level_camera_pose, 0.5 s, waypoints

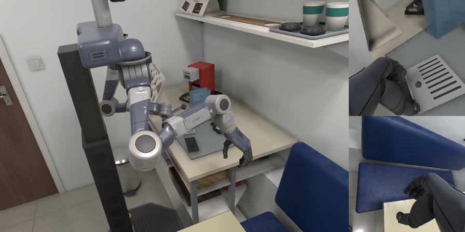R 170 611 744, -25 97 3, 94 25 -25, 44, tips 15 17 124, 21 76 126, 4 77 125, -12 77 122, -27 79 109. L -64 800 1287, 24 97 5, 21 0 -98, 51, tips 15 -2 124, 15 -92 126, 6 -44 74, -10 -40 66, -21 -39 59. Base. Camera 827, -4 48 88, 100 9 0
R543653436475597503594525475044t500500500i500500500m500500500r500500500l500500500 L484700572524597505521500402051t500500500i500500500m500500500r500500500l500500500 B500500500

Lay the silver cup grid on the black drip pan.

R542653436475597503594525475045i500501500 L484700572524597505521500402037t500489500i500507500
